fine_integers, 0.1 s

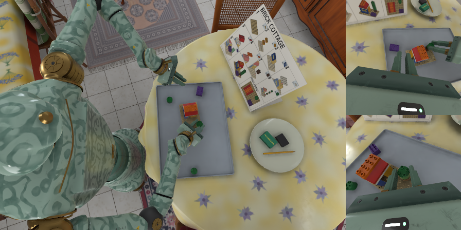R 533 114 60, 57 56 -61, 70 -72 0, 31. L 461 300 158, 72 -26 -65, -33 -94 1, 12. Base. Camera 384 -83 1039, 2 25 -97, 100 -6 1
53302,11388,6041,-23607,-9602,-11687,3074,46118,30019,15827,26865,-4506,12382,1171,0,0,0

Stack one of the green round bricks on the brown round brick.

53349,11486,5649,-23601,-9590,-11715,0,46110,30010,15833,26864,-4506,12382,1171,-6,-5,0
